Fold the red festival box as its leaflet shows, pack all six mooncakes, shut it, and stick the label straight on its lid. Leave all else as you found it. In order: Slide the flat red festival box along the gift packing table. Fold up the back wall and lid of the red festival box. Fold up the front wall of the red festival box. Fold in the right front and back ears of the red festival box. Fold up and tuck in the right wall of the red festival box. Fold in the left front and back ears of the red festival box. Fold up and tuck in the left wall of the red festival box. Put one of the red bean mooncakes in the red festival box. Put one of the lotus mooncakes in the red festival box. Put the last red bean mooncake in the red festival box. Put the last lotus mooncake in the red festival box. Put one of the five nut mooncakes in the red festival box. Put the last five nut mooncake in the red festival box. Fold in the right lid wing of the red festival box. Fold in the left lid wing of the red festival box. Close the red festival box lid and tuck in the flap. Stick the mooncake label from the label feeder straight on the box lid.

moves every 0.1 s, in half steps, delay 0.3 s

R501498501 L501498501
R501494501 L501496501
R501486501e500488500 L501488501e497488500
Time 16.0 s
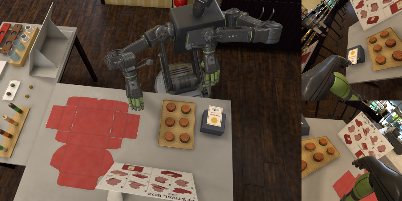C565 R476757376500600500521500402096t515488623i521606624m504606625r487607622l472604602e438762440 L565759407500600500479500598096t515512623i521394624m504394625r487393622l472396602e638710434

R503474503e499478501 L501476501e497476500
R503464503e499466501 L503464503e499466499
R501454501e500460500 L503456503e497460500
R503446500e502454496 L501446501e499454501
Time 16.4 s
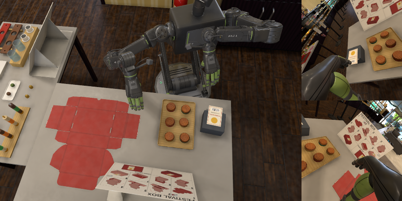C565 R476755376500600500521500402096t515488623i521606624m504606625r487607622l472604602e438761440 L565758406500600501479499598096t515512623i521394624m504394625r487393622l472396602e638709434

R503448500e502456496 L501448501e497456500
R501450501e501456499 L501452501e497456500
R501454501e499456501 L501456501e497456500
R503458503e498460504 L503460503e497460500
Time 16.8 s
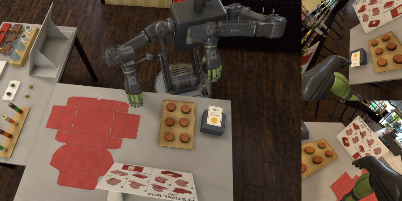C565 R476745376500600500521500402096t515488623i521606624m504606625r487607622l472604602e439753439 L565748406500600500479500598096t515512623i521394624m504394625r487393622l472396602e638700434

R503460503e498462504 L503462503e499462499
R503458503e499462501 L503460503e499460499
R501454501e500458500 L501456501e497456500
R501456501e499460501 L500458503e496458498
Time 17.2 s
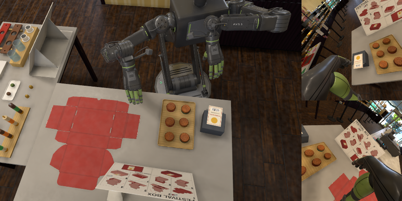C565 R476736376500600500521500402096t515488623i521606624m504606625r487607622l472604602e439743439 L565739406500600500479500598096t515512623i521394624m504394625r487393622l472396602e638691435

R503456503e499460501 L501458504e496460498
R503456503e499460501 L501456504e497460500
R503458503e499460501 L503458503e497460500
R501460501e500462503 L503460503e499462499
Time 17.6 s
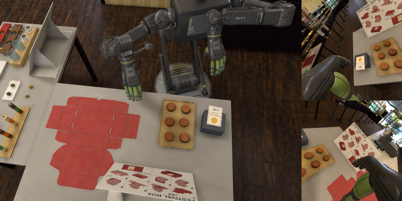C565 R476727375500600500521500402096t515488623i521606624m504606625r487607622l472604602e439735439 L565730406500600501479499598096t515512623i521394624m504394625r487393622l472396602e638682434

R501458501e499462501 L501460501e497460497
R503454503e499458501 L501456501e497458500
R503456503e499460501 L503458503e497460500
R503460503e499462501 L501460504e499462499
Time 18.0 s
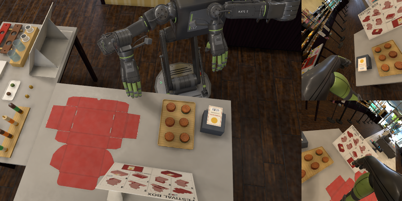C565 R476719375500600500521500402096t515488623i521606624m504606625r487607622l472604602e439726439 L565721407500600500479499598096t515512623i521394624m504394625r487393622l472396602e638674434

R503464503e498464504 L501464504e497462497
R503470503e497466508 L501472501e497464494
R500480503e498478507 L501482501e499478496
hold
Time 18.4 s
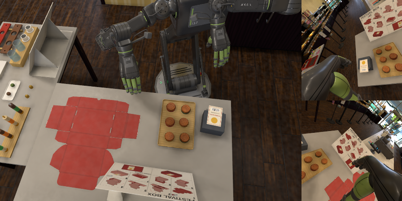C565 R476710375500600500521500402096t515488623i521606624m504606625r487607622l472604602e439717439 L565713407500600500479500598096t515512623i521394624m504394625r487393622l472396602e638665435

hold
hold
hold
R503496503
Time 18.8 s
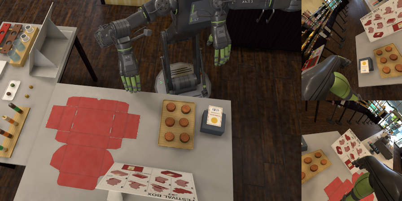C565 R476708375500600500521500402096t515488623i521606624m504606625r487607622l472604602e438713441 L565710406500600501479499598096t515512623i521394624m504394625r487393622l472396602e638660434

B500499499
B500495497
B499488492
B499479487
B499472482
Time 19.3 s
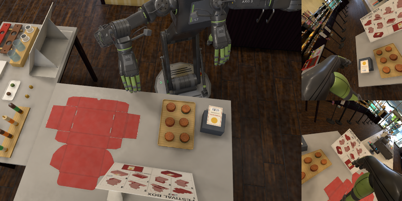C565 R476707375500600500521500402096t515488623i521606624m504606625r487607622l472604602e438713440 L565710406500600500479499598096t515512623i521394624m504394625r487393622l472396602e637660434

B498465478
L496498501 B497459474
B497454471
B497450469
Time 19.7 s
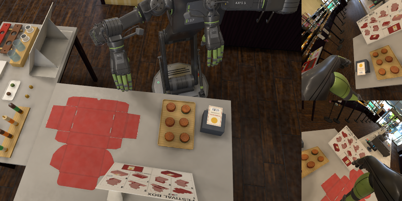C565 R464707377499600500518500402096t515488623i521606624m504606625r487607622l472604602e428713444 L555710405500600500483500598096t515512623i521394624m504394625r487393622l472396602e627660430

B496447467
B496445465
B496445464
B496445465
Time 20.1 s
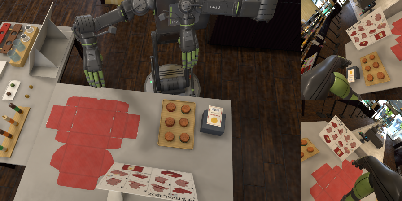C565 R434707383500600500509500400096t515488623i521606624m504606625r487607622l472604602e405713452 L527710403500600501491499600096t515512623i521394624m504394625r487393622l472396602e602660422

B496446466
B497448468
B497452470
B497457472
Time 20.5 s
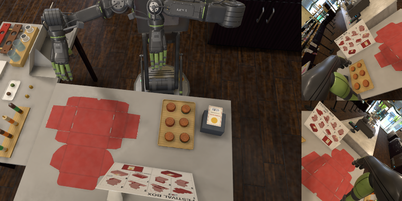C565 R399707394500600500499500400096t515488623i521606624m504606625r487607622l472604602e377713466 L493710404500600501502499600096t515512623i521394624m504394625r487393622l472396602e570660415

B498463476
B498469480
B499476485
B499484490
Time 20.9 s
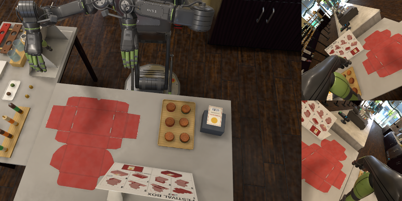C565 R369708407500600500490500401096t515488623i521606624m504606625r487607622l472604602e355713480 L464710408500600501511499599096t515512623i521394624m504394625r487393622l472396602e542660411

B500492495
hold
hold
hold
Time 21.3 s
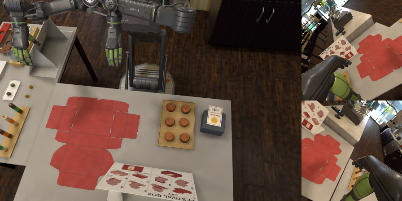C565 R354707414500600500485500401096t515488623i521606624m504606625r487607622l472604602e343713488 L449710411500600500516500599096t515512623i521394624m504394625r487393622l472396602e528660411

hold
hold
hold
hold
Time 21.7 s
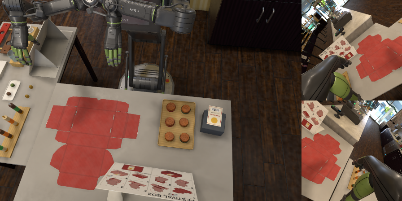C565 R355707414500600500485500401096t515488623i521606624m504606625r487607622l472604602e343713488 L449710411500600501516499599096t515512623i521394624m504394625r487393622l472396602e527660411

hold
hold
E510505
E534516
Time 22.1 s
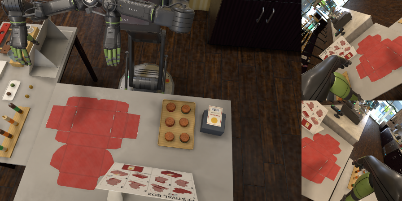C565 R354707415500600500485500401096t515488623i521606624m504606625r487607622l472604602e343713489 L448710411500600500516500599096t515512623i521394624m504394625r487393622l472396602e526660411

R501498503 L501498503 E568532
E599546
E618555
E619556
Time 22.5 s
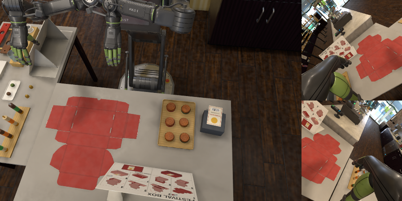C565 R354707415500600500485500401096t515488623i521606624m504606625r487607622l472604602e343713489 L449710411500600501516499599096t515512623i521394624m504394625r487393622l472396602e526660411

E601548
E568532
hold
hold
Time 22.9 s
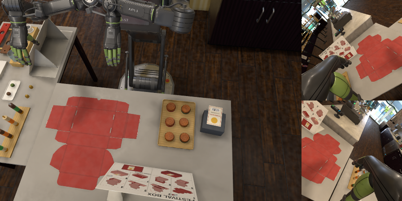C565 R354707415500600500485500401096t515488623i521606624m504606625r487607622l472604602e343713489 L448710411500600501516499599096t515512623i521394624m504394625r487393622l472396602e526660411

hold
hold
hold
hold
